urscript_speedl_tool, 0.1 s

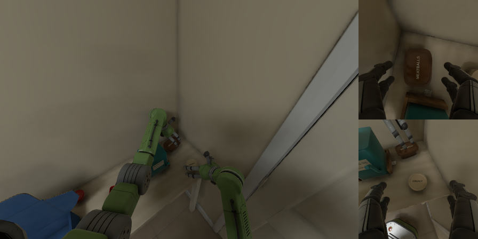R 106 625 372, -27 71 65, 92 0 39, 126, tips 18 -74 147, 18 74 147, -18 74 147, -18 -74 147. L -55 646 588, 23 94 26, 75 0 -66, 107, tips 18 62 147, 18 -61 146, -18 -61 146, -18 62 147. Base. Camera 741, 0 64 77, 100 0 0

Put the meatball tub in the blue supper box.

speedl(in_tool([0.000, 0.000, 0.000, 0.00, 0.00, 0.00]), a=5) # right
rq_move(0) # right
set_thumb([0.000, 0.000, 0.000]) # right
set_index([0.000, 0.000, 0.000]) # right
set_middle([0.000, 0.000, 0.000]) # right
set_ring([0.000, 0.000, 0.000]) # right
speedl(in_tool([0.002, 0.000, 0.045, 0.00, 0.00, 0.00]), a=5) # left
rq_move(39) # left
set_thumb([0.000, 0.000, 0.000]) # left
set_index([0.000, 0.000, 0.000]) # left
set_middle([0.000, 0.000, 0.000]) # left
set_ring([0.000, 0.000, 0.000]) # left
set_base([0.000, 0.000, 0.00])
